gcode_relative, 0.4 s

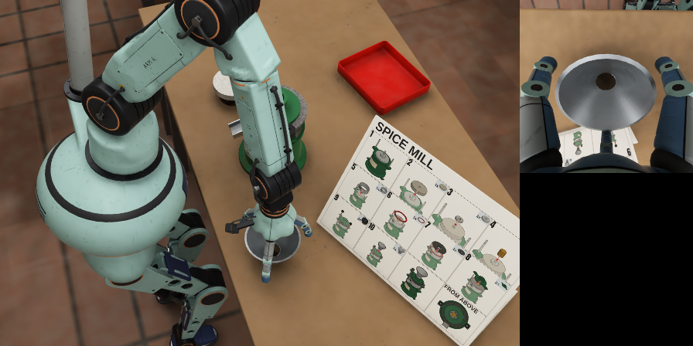R 195 -271 65, 0 1 -100, 51 86 1, 142, tips 0 -82 146, 71 41 146, -71 41 146. Base. Camera -63 -894 1275, 20 54 -82, 94 -34 0

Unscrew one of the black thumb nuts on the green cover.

G91 G1 X0.4 Y-0.3 Z27.7
